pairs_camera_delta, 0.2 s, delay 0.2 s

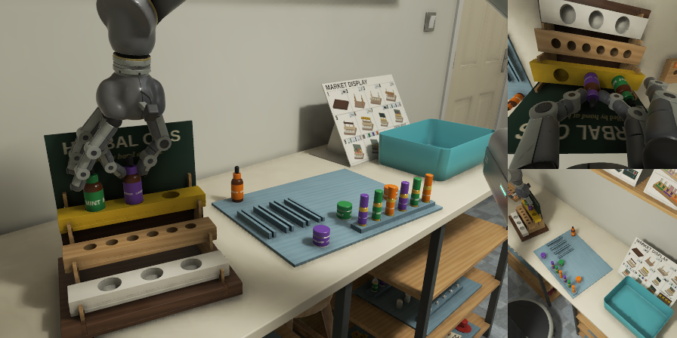R -226 -6 761, -14 88 44, -86 12 -50, 16, tips 0 -20 176, 30 97 176, 0 19 177, -30 95 176. Base. Camera 475, 0 -94 -34

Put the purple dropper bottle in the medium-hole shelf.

position x=+0 y=+5 z=+2 grip=-14 thumb thumb_x=+0 thumb_y=+10 thumb_z=-4 index index_x=+0 index_y=-1 index_z=+0 middle middle_x=+0 middle_y=-17 middle_z=-6 ring ring_x=+0 ring_y=+0 ring_z=+0 | base forward=+0 left=+0 turn_left=+0.0
